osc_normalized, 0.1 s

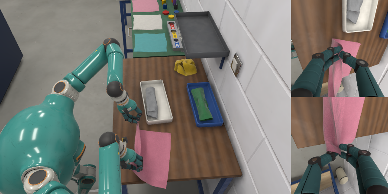R 427 -133 117, 38 0 -92, 92 0 38, 0, tips 0 -7 144, 12 7 145, -12 6 145. L 434 123 120, 36 0 -93, 93 -2 36, 0, tips 0 6 146, 12 -3 147, -12 -5 147. Base. Camera 449 -577 1045, 3 68 -74, 100 -6 -1

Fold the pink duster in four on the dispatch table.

[0.027, -0.004, -0.004, -0.002, -0.025, -0.026, 1.00, 0.000, 0.000, 0.000, 0.000, 0.000, 0.000, 0.000, 0.000, 0.000, 0.051, -0.008, -0.001, 0.001, 0.030, -0.027, 1.00, 0.000, 0.000, 0.000, 0.000, 0.000, 0.000, 0.000, 0.000, 0.000, 0.000, 0.000, 0.000]
